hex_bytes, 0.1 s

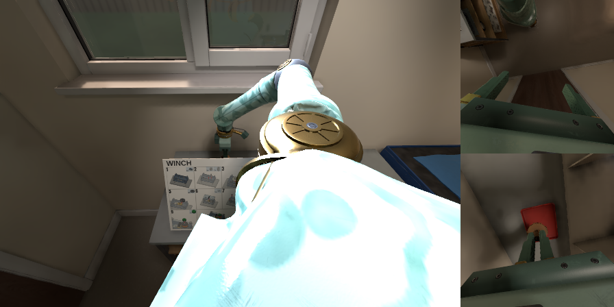R -22 577 570, 0 100 0, 0 0 -100, 11. L -478 189 -247, 0 100 1, -39 1 -92, 110. Base. Head -67 45. Camera 1537, 0 71 71, 100 0 0

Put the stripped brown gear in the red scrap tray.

7C08098E0800800800EFD800800800800800800000800800800800800
